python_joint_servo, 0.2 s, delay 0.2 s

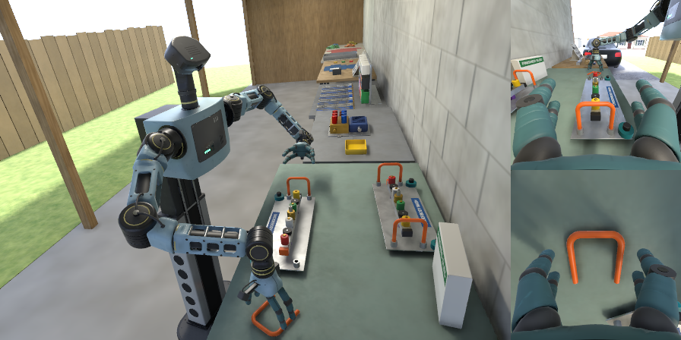R joints 45 61 -58 88 -110 80 40, 477 -371 888, 0 0 -100, -95 30 0, 112, tips 18 -65 131, 19 65 131, -19 64 131, -19 -65 131. L joints 73 90 -119 94 8 79 132, 341 304 1029, 19 -98 1, -98 -19 0, 111, tips 18 63 131, 19 -64 131, -19 -64 131, -19 63 131. Torso joints 782. Base. Camera 797 -918 1607, -44 79 -43, 89 43 -12
right.servo_j([0.782, 1.060, -1.018, 1.532, -1.922, 1.393, 0.703])
right.gripper.move(0.112)
right.move_thumb(0.018, -0.065, 0.131)
right.move_index(0.019, 0.065, 0.131)
right.move_middle(-0.019, 0.064, 0.131)
right.move_ring(-0.019, -0.065, 0.131)
left.servo_j([1.266, 1.578, -2.082, 1.637, 0.145, 1.383, 2.303])
left.gripper.move(0.111)
left.move_thumb(0.018, 0.063, 0.131)
left.move_index(0.019, -0.064, 0.131)
left.move_middle(-0.019, -0.064, 0.131)
left.move_ring(-0.019, 0.063, 0.131)
torso.move(0.782)
base.move(0.000, 0.000, 0.000)

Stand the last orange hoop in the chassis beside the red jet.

right.servo_j([0.750, 1.011, -1.045, 1.462, -1.962, 1.332, 0.692])
right.gripper.move(0.100)
right.move_thumb(0.018, -0.057, 0.131)
right.move_index(0.019, 0.056, 0.131)
right.move_middle(-0.019, 0.056, 0.131)
right.move_ring(-0.019, -0.056, 0.131)
left.move_index(0.019, -0.063, 0.131)
